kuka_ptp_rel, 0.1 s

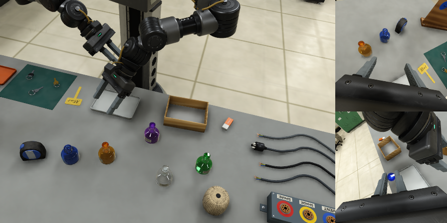R joints 81 -7 -73 78 -59 1 -93, 472 249 994, -10 74 -66, 98 -3 -18, 21. L joints 92 54 -99 106 -45 -17 -69, 634 287 933, 59 -28 -76, -43 -90 1, 78. Torso joints 691. Camera 1121 701 1613, -62 -23 -75, -43 90 8

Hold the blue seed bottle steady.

R: PTP_REL {A1 2.43, A2 -1.69, A3 -0.80, A4 -0.85, A5 -2.30, A6 -1.02, A7 0.69}
R: GRIP(0.0)
L: PTP_REL {A1 -0.63, A2 -3.40, A3 0.06, A4 -5.01, A5 -0.10, A6 -0.29, A7 1.16}
SET_torso({t1 -1.4})
